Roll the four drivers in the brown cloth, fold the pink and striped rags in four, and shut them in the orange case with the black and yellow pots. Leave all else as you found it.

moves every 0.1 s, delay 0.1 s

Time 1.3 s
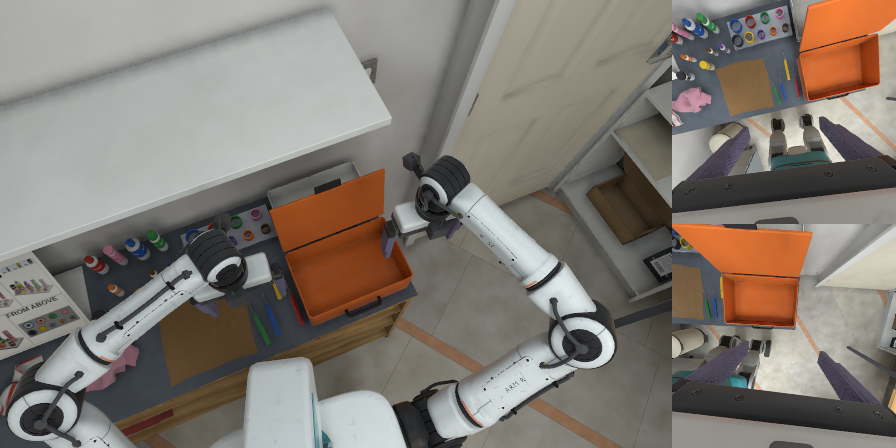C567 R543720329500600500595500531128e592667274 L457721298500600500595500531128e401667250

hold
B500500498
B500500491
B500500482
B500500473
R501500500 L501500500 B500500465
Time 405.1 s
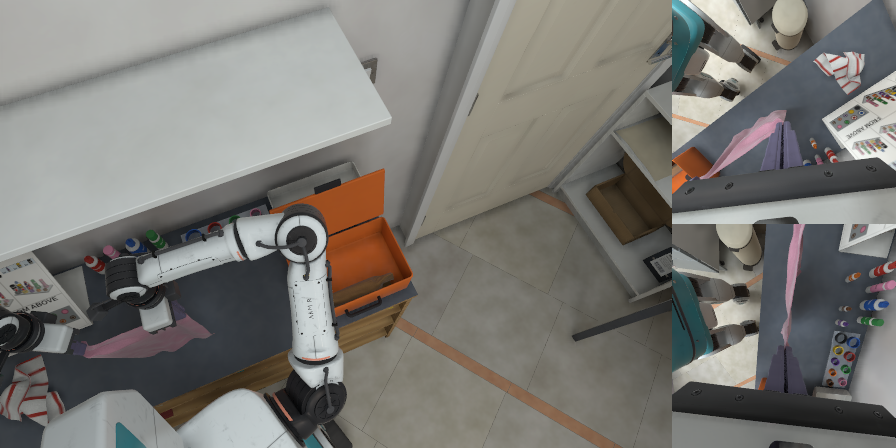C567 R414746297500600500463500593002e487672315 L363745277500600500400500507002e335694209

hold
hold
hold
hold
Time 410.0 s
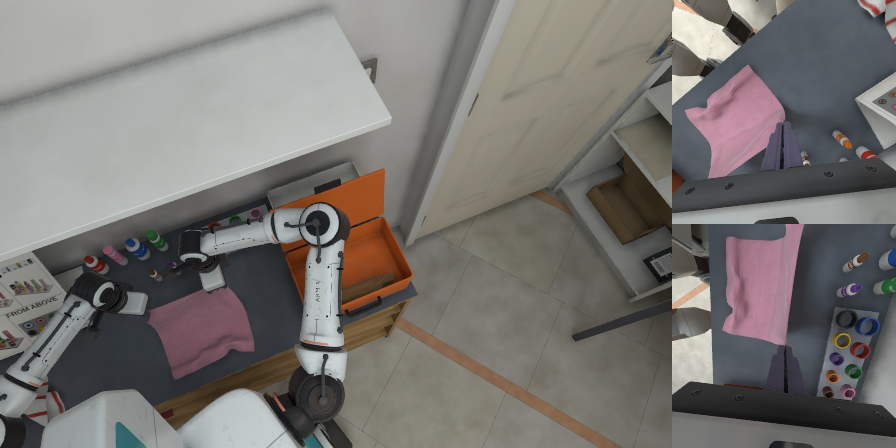C567 R424792328500600500463501593002e495700330 L374793305500600499400500507002e349718235

L500500500
hold
hold
hold
R503500494502500500500 L502500494502500500500
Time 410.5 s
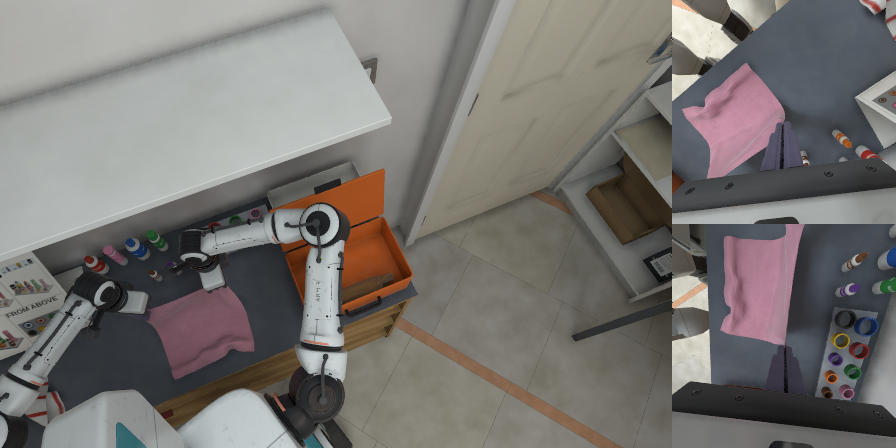C567 R424792329500600500463500593002e495701330 L374793306500600500400500507002e349718235

R505501488503500501500 L505501488503500501500e489494490
R507502482504500502500 L507501482504500502500e486492486
R508502479505500502500 L508502478504500502500e484494483
R509503477505500502500 L509503477505500502500e483496481
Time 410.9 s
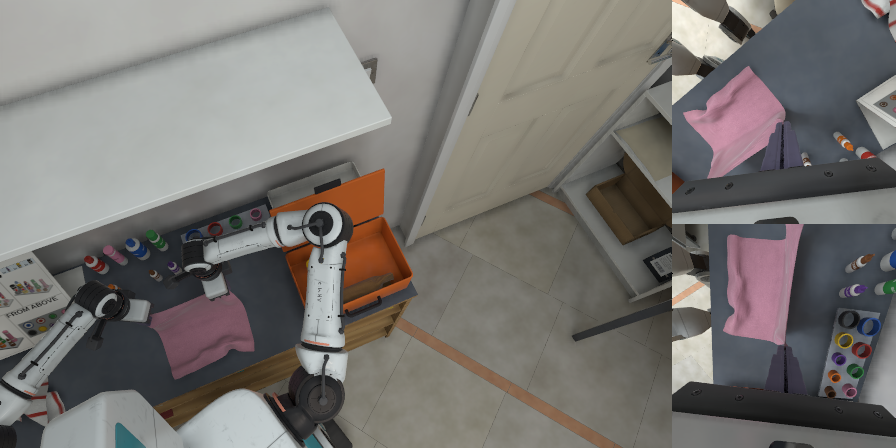C567 R426792324498600504463496593002e497700330 L376794301498600504400498507002e345716231

R509504477506500502500 L508504478506500502500e485495482
R509505477508500503500 L508505478507500503500
R509506478508500503500e497502501 L508505478508500503500
R509506478508500503500e494508503 L507506480508501503500
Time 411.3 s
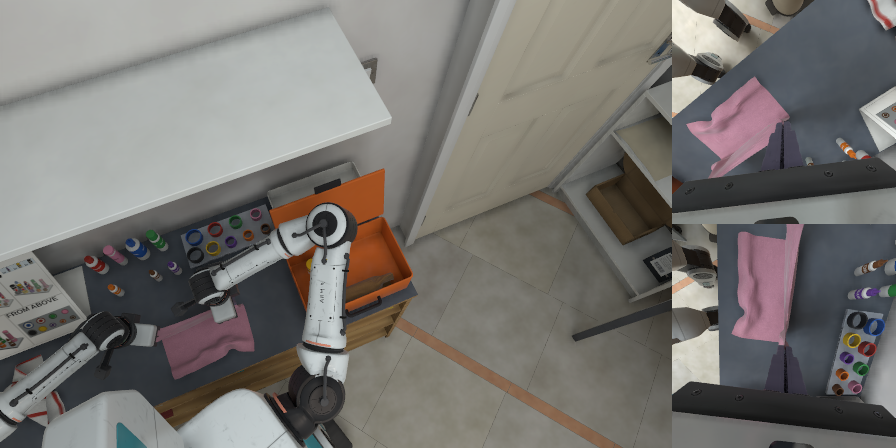C567 R430794314494599514464485592002e499698329 L380795291494599514400493507002e339714223

R508508479508500503500e487510503 L507508481508501503500
R508510480509500503500e480507503 L507510482508500503500
R507511482508500503500e475506502 L506511483508500503500
R504509488 L506514483507500503500
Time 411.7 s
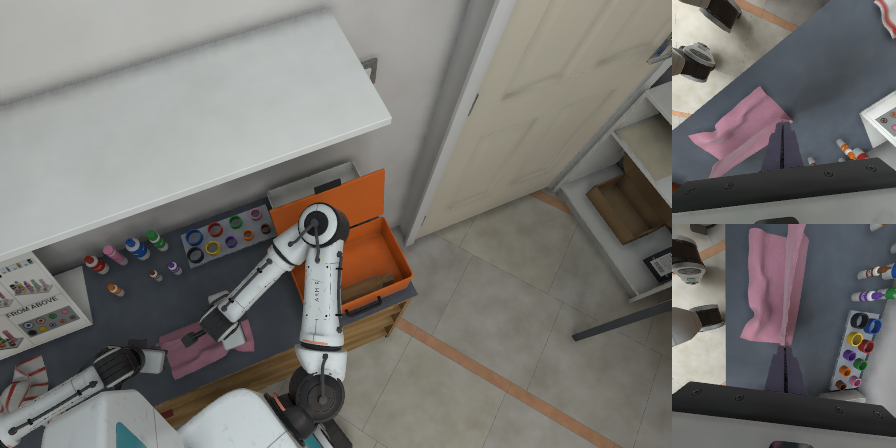C567 R434797305490596527464471589002e493701331 L383799283490596527401487506002e335714218

L505514486507500502500
L504509492504500501500
L501503497501500501500
R500500500501500500500
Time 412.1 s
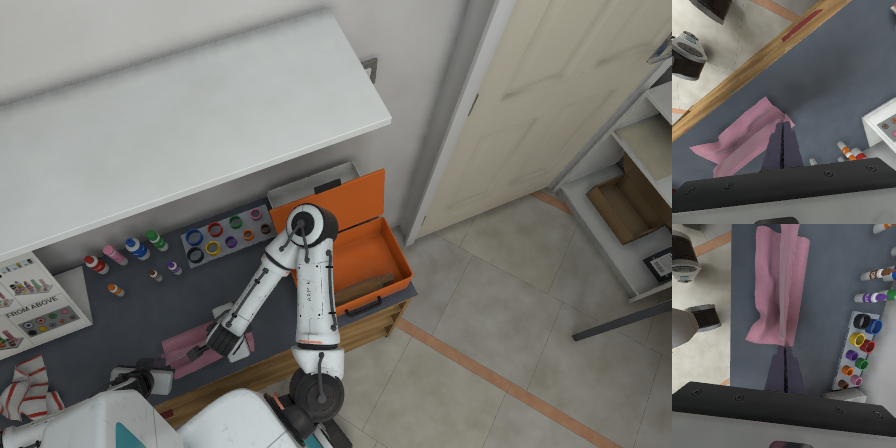C567 R435800302488595530465468588002e489703331 L385804277487592536401484505002e334717216

hold
R500500500
hold
L500500500
R502504497498501499500 L500501499501500500500
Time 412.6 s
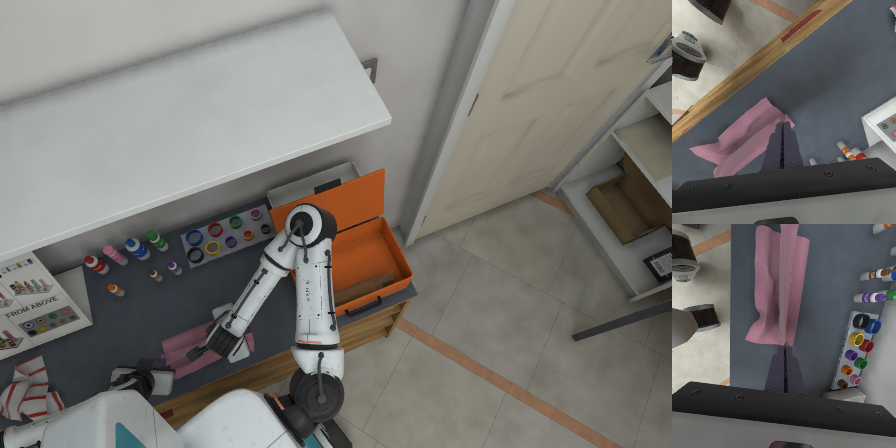C567 R435800302488594531465467588002e488703331 L385804277486592535402483505002e334717216

R503508492496501499500 L501503498502500501500
R504512488494500498500 L501506496502500501500
R505515486492500497500 L501508494502500501500
R505517487493500498500 L502510493503500501500
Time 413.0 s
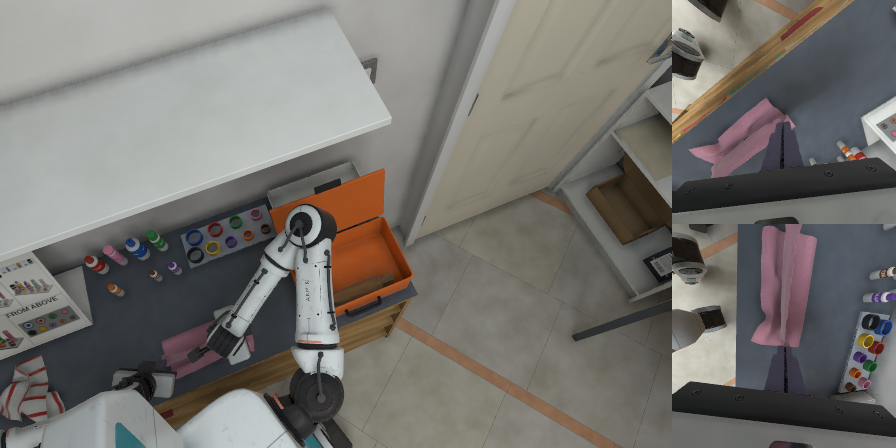C567 R436803299490596526465473589002e488705331 L386805276485592538402482504002e334719216

R505517488495500499500 L503512493503500501500
R505518489497500499500 L504515491503500501500
R503517490498500499500 L503517491503500501500
R502513493 L502515492502500501500
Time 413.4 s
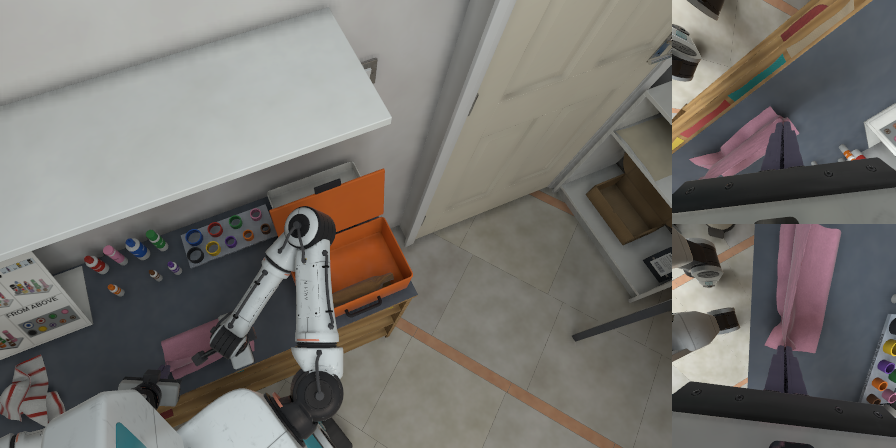C567 R438810294493598518464481591002e487710332 L387810273484590541402481503002e333723216

R501509496499500500500 L502511494502500501500
R501505498e502507501 L502505497
hold
L500500500
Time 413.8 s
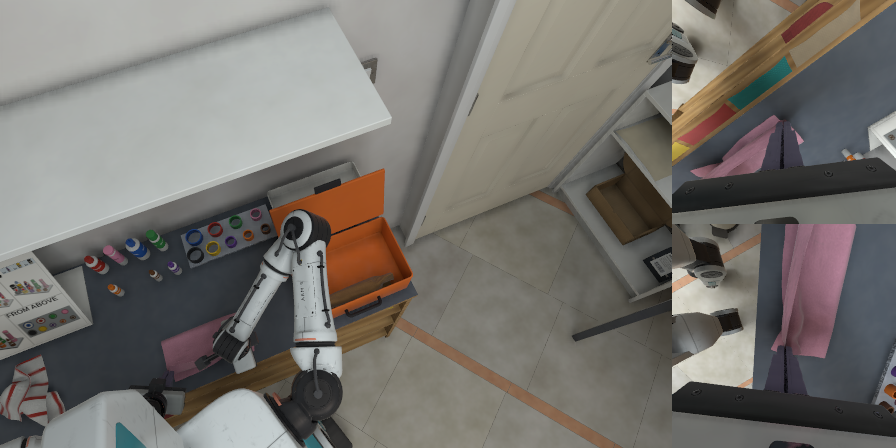C567 R439815291494598516464482592002e485714333 L388815270483588544402480503002e334728216

hold
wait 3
R501501499 L500501498
R501502497499500500500 L501502497
R502503496498500499500 L502503496
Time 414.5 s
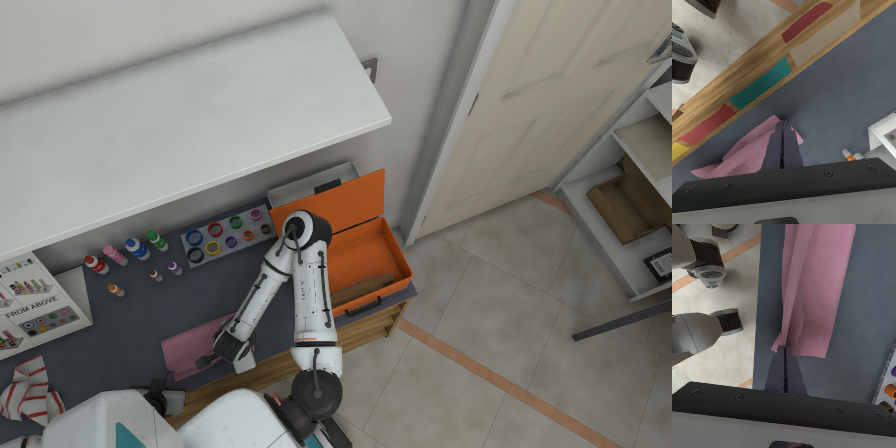C567 R439815291493598516464482592002e485715333 L388815270483588544402480503002e334728216

R502504496 L502503495
R502504495499500499500 L502503494
R502504495499500500500 L502503494
R502503496499500500500 L502503496
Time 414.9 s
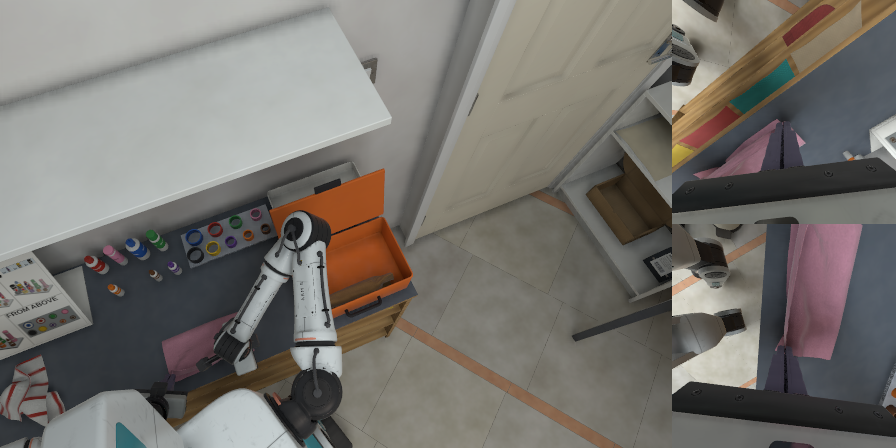C567 R440816289495599514464485592002e485716333 L389817268483588544402480503002e334730216

R502503497 L502502497
R501501499499500500500
R500500500 L500501499
hold
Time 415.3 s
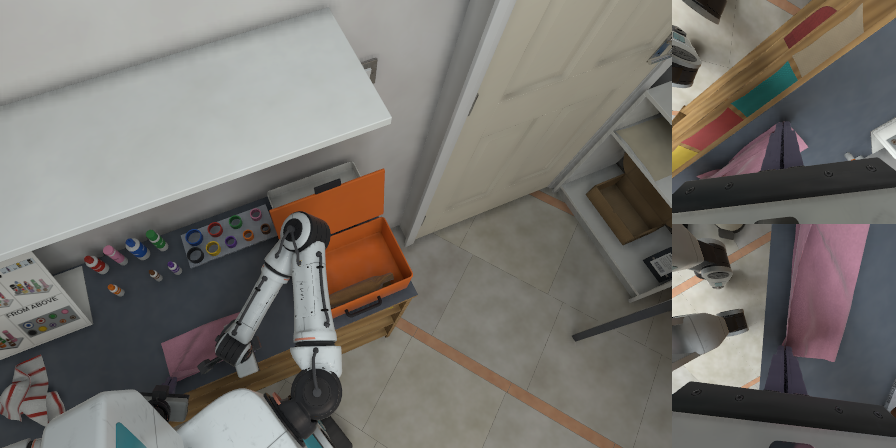C567 R441817288495599513464486592002e485717333 L389817267483588544402480503002e334731216

hold
R500500500500500499510 L500500500500500500510
R500500500500500499506 L500500500500500500506
R500500500500500500500
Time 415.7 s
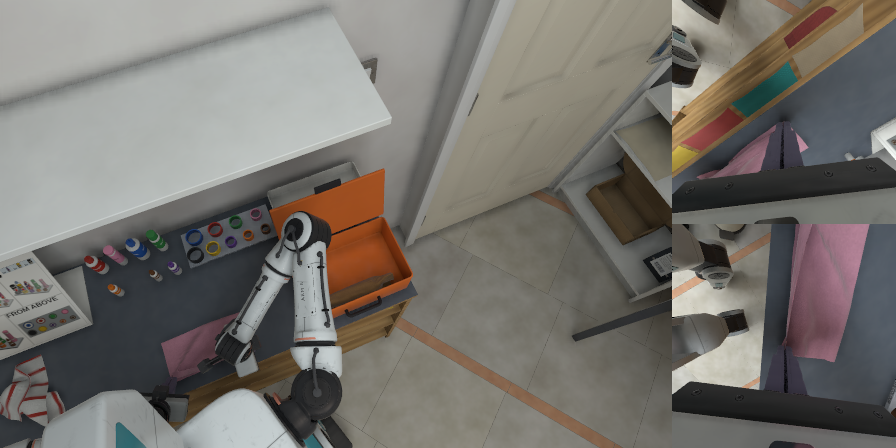C567 R441817288495599513464486592002e485717333 L389817267483588544402480503002e334731216

R501500498 L500500498
R502500496499500500500 L501500496
R502500494498500499500 L502500494
R502499493497500499500 L503499493
